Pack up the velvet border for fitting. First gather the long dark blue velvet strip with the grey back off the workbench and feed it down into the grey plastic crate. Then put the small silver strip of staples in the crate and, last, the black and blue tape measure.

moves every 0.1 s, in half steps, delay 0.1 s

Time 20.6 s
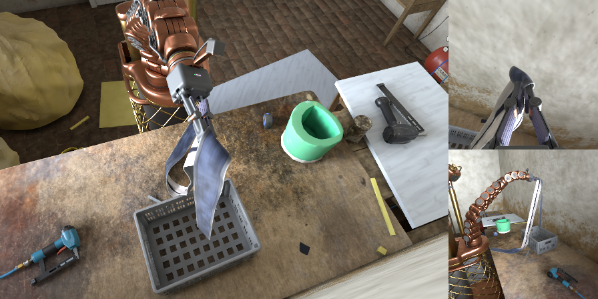C560 R494609324531518406425444465002e455627431

hold
hold
hold
R501516496502500501500
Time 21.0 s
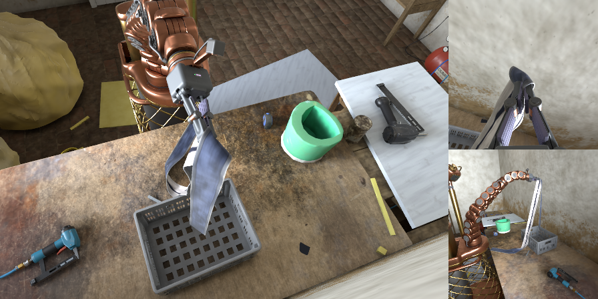C560 R494609324531518406425444465002e455627431

R505536491506500502500
R508564483512500504500
R510584480516500505500
R510600475518500506500e508530476
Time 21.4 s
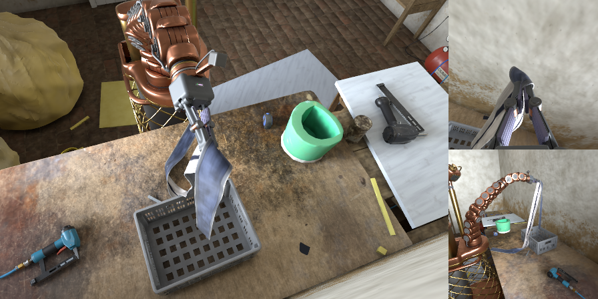C560 R496619321531524408427444461002e458630430

R511604473518500506500e506536469
R511604473518500506500e506536466
R511604476519500505500e504536465
R512604479521498506500
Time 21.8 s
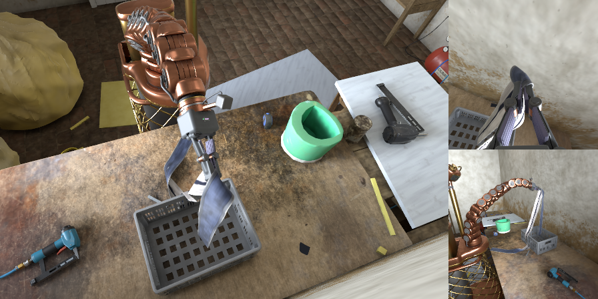C560 R498639316529535411429446455002e459636425

R512606479519498508500
R509606482519500508500
R508604483518500506500e504542465
R508602486518500506500e502546461
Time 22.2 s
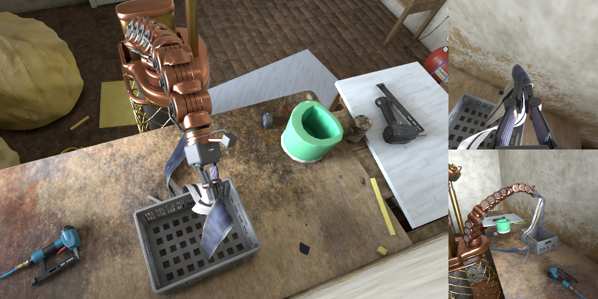C560 R500664311527550418432450447002e461646416

R505604486521500506500
R503608490521500506500
R502606494519500508500
R501608496519500508500e505546468
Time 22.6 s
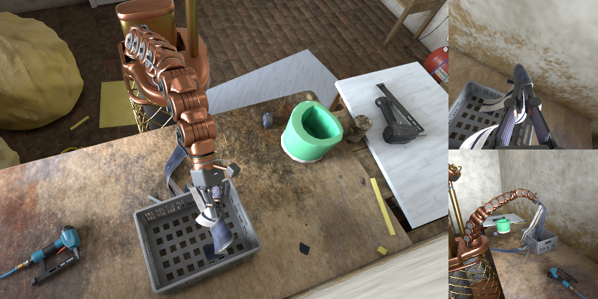C560 R501687308525562426434455440002e462655409

R502608497518500506500e502552468
R500602500518498506500
R498606503519500505500
R496608505519500505500
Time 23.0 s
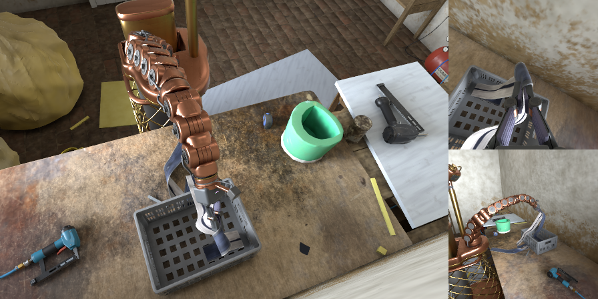C560 R502707308522572434436459435002e462663404

R495604506516500505500e502548474
R495602506516500505500e501550476
R495600506515500504500e501550476
R494590508512500504500e500546480
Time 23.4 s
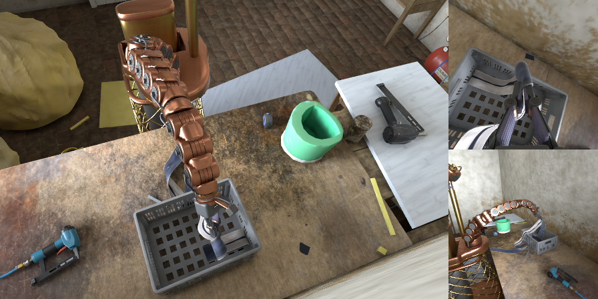C560 R501733309519581445437467430002e463675397

R494586508512500504500
R493586509512500504500
R493584509510500503500
R490582510510502503500
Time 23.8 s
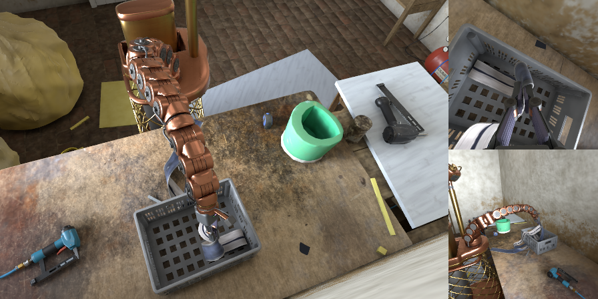C560 R500750310516586451438471427002e464682394

R491586511510502503500e499548484
R491588511509500505500e499552484
R490584510508500503500e498550486
R490582513509500502500e497546488
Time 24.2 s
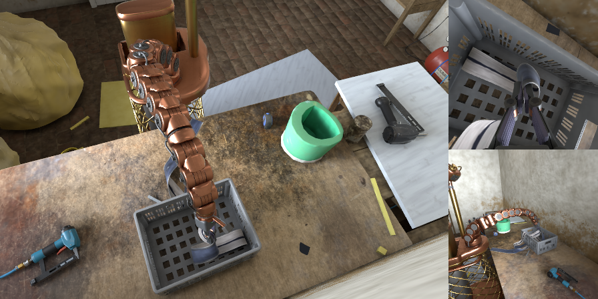C560 R497770313514590458438475426002e464695390

R490582513509502502500e498550486
R493566509506502502500
R495542506503500502540
R496520505502500501540
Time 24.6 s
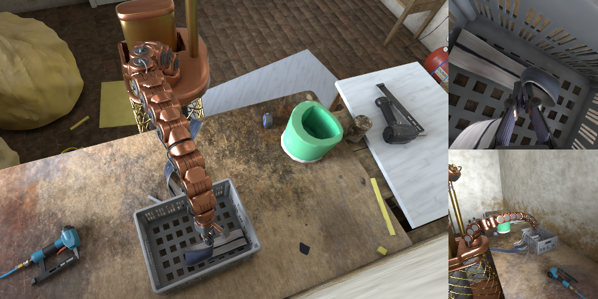C560 R496785315512592462438478425002e464702388

R498506499502500501540
R498500499500500500540
R500500500500500500540
R499500502500500500540
